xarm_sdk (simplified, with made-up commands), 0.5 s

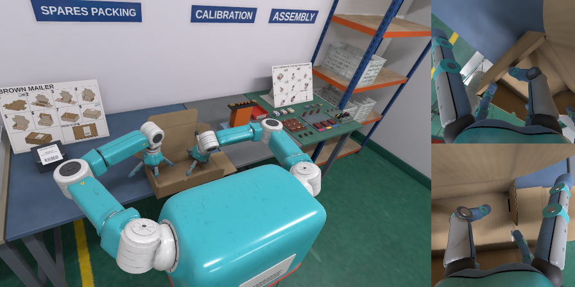R 490 -99 862, 47 -6 -88, -68 -66 -32, 58, tips 0 -35 123, 93 0 111, 0 36 123, -96 0 109. L 466 121 882, 5 -1 -100, 100 1 5, 32, tips 0 21 123, 96 0 109, 0 -25 125, -90 0 114. Base. Camera -255 329 1663, 64 -45 -63, -48 -87 14
right.set_servo_cartesian([490.0, -99.4, 862.5, -160.0, -20.3, -53.4])
right.set_gripper_position(389)
right.move_thumb(0.0, -35.4, 123.3)
right.move_index(93.1, 0.0, 111.3)
right.move_middle(0.0, 35.8, 123.4)
right.move_ring(-95.9, 0.0, 108.9)
left.set_servo_cartesian([466.2, 121.1, 881.7, 177.2, 0.5, 90.5])
left.set_gripper_position(217)
left.move_thumb(0.0, 21.0, 123.1)
left.move_index(96.0, 0.0, 108.8)
left.move_middle(0.0, -24.6, 125.1)
left.move_ring(-90.1, 0.0, 113.7)
base.move(0.0, 0.0, 0.0)

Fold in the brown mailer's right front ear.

right.set_servo_cartesian([432.0, -163.2, 893.4, -167.7, -7.9, -76.2])
right.set_gripper_position(394)
right.move_thumb(0.0, -35.4, 123.2)
right.move_index(95.3, 0.0, 109.1)
right.move_middle(0.0, 36.6, 123.3)
right.move_ring(-96.4, 0.0, 108.8)
left.set_servo_cartesian([477.7, 52.2, 888.4, 179.2, 0.8, 121.5])
left.set_gripper_position(545)
left.move_thumb(0.0, 46.2, 123.3)
left.move_index(96.3, 0.0, 108.8)
left.move_middle(0.0, -47.2, 123.7)
left.move_ring(-93.7, 0.0, 110.5)
